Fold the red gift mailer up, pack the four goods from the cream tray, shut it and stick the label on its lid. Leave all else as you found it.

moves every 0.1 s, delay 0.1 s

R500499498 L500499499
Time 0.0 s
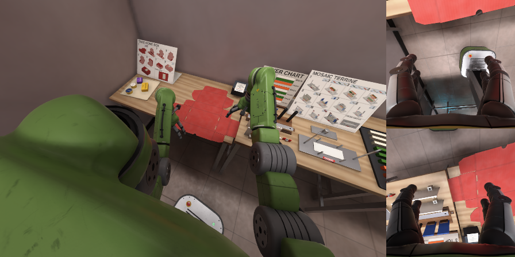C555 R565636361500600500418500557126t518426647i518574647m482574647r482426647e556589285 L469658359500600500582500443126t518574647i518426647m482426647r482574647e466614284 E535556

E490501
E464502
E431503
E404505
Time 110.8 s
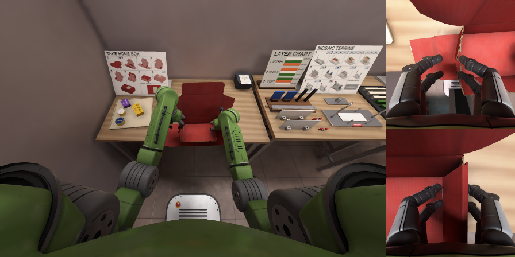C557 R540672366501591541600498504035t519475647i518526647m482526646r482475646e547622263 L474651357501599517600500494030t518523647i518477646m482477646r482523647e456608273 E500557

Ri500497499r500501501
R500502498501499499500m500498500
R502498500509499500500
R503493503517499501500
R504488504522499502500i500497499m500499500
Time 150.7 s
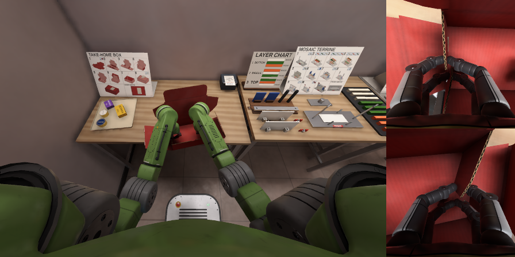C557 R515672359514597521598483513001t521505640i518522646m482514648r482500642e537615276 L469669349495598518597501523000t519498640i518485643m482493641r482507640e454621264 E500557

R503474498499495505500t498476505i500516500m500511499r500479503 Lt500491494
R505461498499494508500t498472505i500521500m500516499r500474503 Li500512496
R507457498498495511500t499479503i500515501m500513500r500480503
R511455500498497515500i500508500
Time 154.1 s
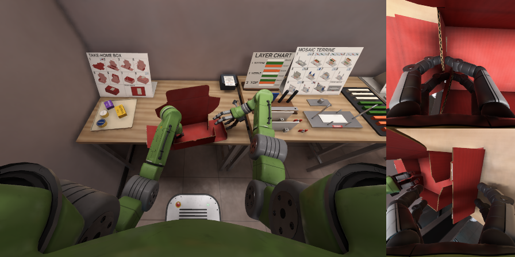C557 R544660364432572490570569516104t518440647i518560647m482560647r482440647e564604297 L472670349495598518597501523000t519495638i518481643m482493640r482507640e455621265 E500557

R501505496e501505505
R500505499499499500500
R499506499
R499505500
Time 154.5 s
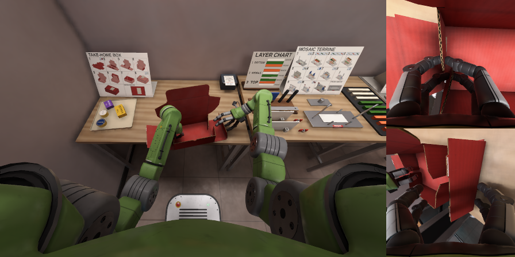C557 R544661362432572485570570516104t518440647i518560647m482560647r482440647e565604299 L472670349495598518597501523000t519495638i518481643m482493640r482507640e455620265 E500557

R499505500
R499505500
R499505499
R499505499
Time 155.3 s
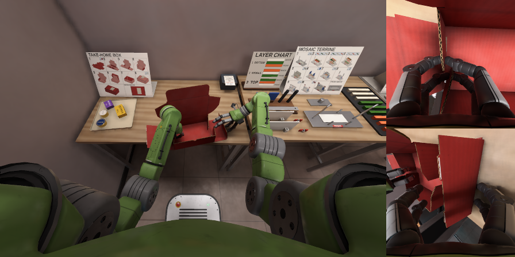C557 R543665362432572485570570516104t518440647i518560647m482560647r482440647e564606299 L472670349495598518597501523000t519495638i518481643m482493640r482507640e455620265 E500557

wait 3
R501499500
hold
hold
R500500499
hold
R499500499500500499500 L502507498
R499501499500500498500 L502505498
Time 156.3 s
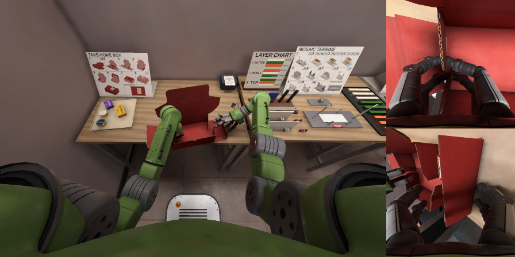C557 R544665362432572485570570516104t518440647i518560647m482560647r482440647e565606299 L472670349495598518597501523000t519495638i518481643m482493640r482507640e455620265 E500557

R498501499501500498500 L502503498
R497501499501500498500 L502501498
R498501499500500498500 L501500498
R498501499500500498500
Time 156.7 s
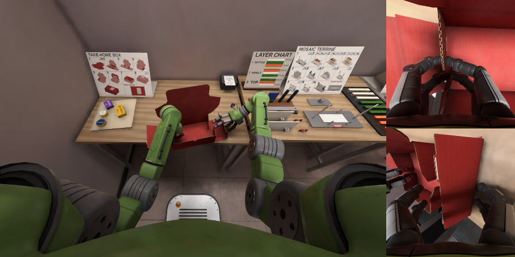C557 R543665362434574485572567516104t518440647i518560647m482560647r482440647e563606297 L472669349495598517597501523000t519495639i518482644m482493640r482507640e455620264 E500557

R498500498501500498500
hold
hold
hold
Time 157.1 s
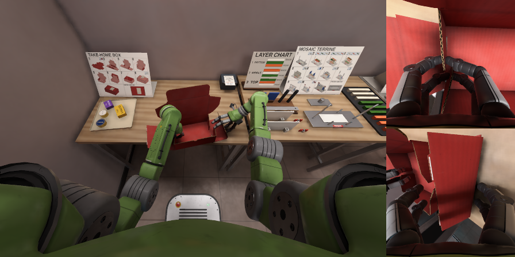C557 R542666361436576486574565517104t518440647i518560647m482560647r482440647e562607296 L472669349495598517597501523000t519496639i518482644m482493640r482507640e455620264 E500557

hold
hold
Rm500501500e501505502 Le500504501
Rm500501499
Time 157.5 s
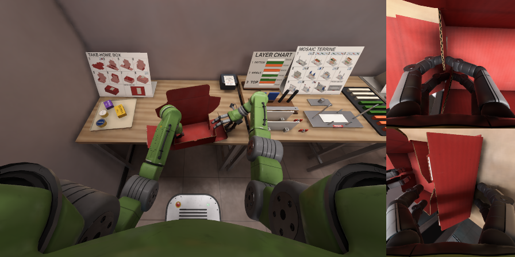C557 R542666361436576486574565517104t518440647i518560647m482560647r482440647e562607296 L472669349495598517597500523000t519496639i518482644m482493640r482507640e455620264 E500557

hold
R499500499 L501501499
R498500499500500501500 L503501499
R496500498499500502500 L504500500
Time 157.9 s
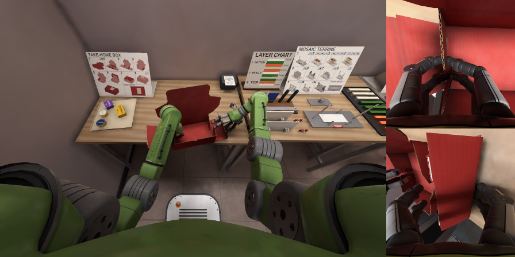C557 R542666362436576486574565517104t518440647i518560647m482560646r482440647e562607296 L472669349495598517597501523000t519496639i518482644m482493640r482507640e455621264 E500557

R495499498499500502500 L505500500
R494499498499500502500 L506501500
R494496498500500503500 L505501500
R495492498500500503500i500501500 L503502500
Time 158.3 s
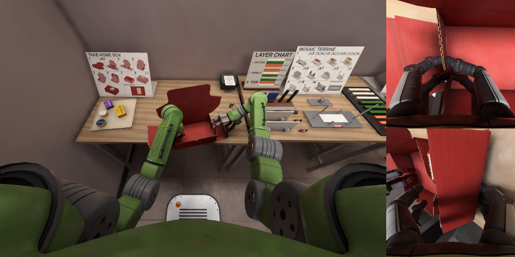C557 R540666361434574485572568516105t518440647i518560647m482561646r482440647e562607297 L474669349495598517597501523000t519496639i518482644m482493640r482507640e455620265 E500557

R494490498m500499501 L502503500
R492489498 L501505500
R490490500502502501500i500498500 L500507499r500490496
R489490502504504501500m500496501 L500509499i500513496
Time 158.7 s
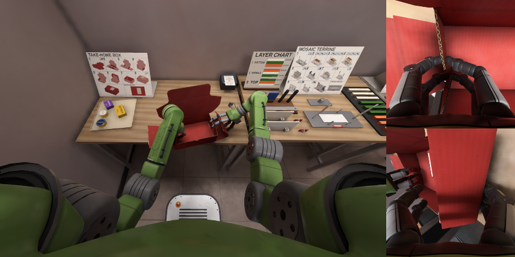C557 R538662361432572485570569516107t518440647i518563646m482563646r482440647e561606296 L475669349495598517597501523000t519496639i518482644m482492640r482506639e456620266 E500557

R489490503505505502500i500497500
R488490505505506504500i500497500m500496501
R487492506506506504500 L500507498i500514496
R488494505506506502500 Li500512497r500489495
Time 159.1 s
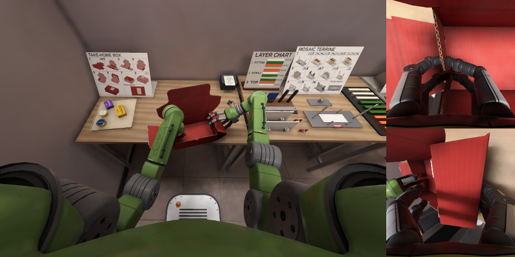C557 R532657363429570497569571515105t518440647i518560646m482561647r482440647e559609290 L475670350495598518597500523000t519495638i518482644m482492640r482507640e456621266 E500557

R492497503
R497498501
Ri500501501
Rm500496501e500505498
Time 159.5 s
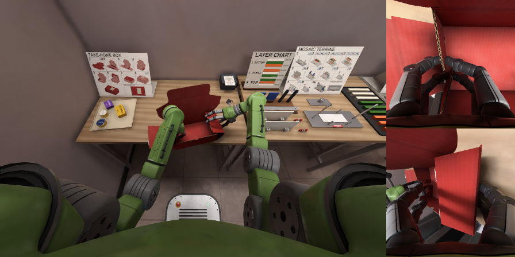C557 R530656365428570503569570515104t518440647i518560646m482561647r482440647e558610288 L475670350495598518597501523000t519495638i518481644m482492640r482507640e456621266 E500557

hold
R499500500501500500500
hold
Rm500496500
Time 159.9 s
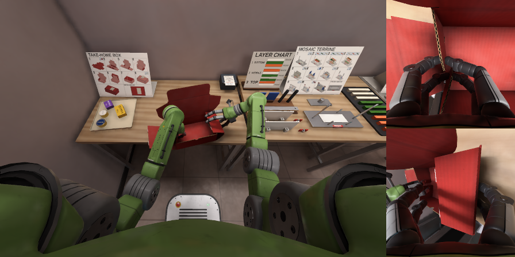C557 R530656365428570503569570516105t518440647i518561647m482561647r482440647e558610288 L475670350495598518597501523000t519495638i518481644m482492640r482507640e456621266 E500557

Rt500503500i500499500m500499500r500502500
R498500503502501498500t500508500i500493500m500501500r500507500
R497501506505501496500t500511500i500489500r500511500
R496501504506502496500t500509500i500500499r500511500
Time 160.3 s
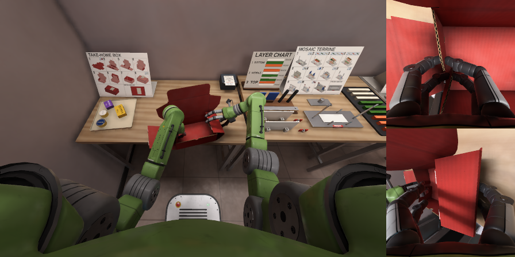C557 R530656366430571505571569517098t518444647i518559647m482562647r482444647e557611287 L475670350495598518597501523000t519495638i518481644m482492640r482507640e456621266 E500557

R495501502506503496500t500506500i500504500r500511500
R494502502506504496500t500504500i500505500r500511500
R495501502506504495500t500503500r500511500
R495502501506504495500t500504500r500512500
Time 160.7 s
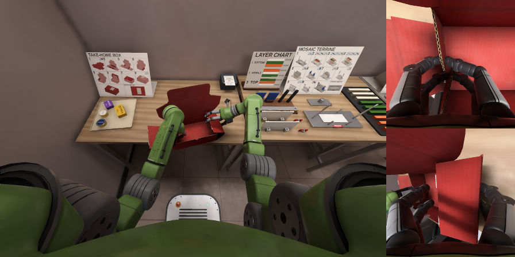C557 R528657367435575515576562519093t518453647i518562646m482563647r482457647e555614283 L475670350495598518597501523000t519495638i518481644m482492641r482507640e456621266 E500557

R495502501507504496500t500505500m500499500r500510500
R495502502507503496500m500499500r500505500
R496502502507503496500t500504500r500504500
R496502502506503496500t500503500
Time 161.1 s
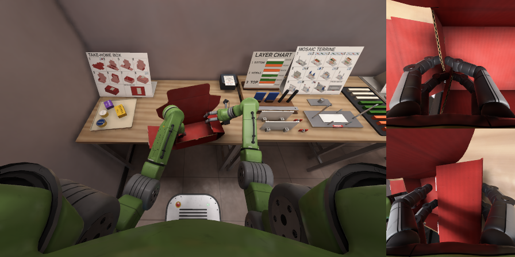C557 R526658369441577526581555521089t518458647i518562646m482563646r482467647e553617277 L475670350495598518597501523000t519495638i518481644m482492640r482507640e456621266 E500557

R495502502506503496500t500503500
R496502502507503496500t500503500
R496502501507503495500t500504500
R496503501507503495500
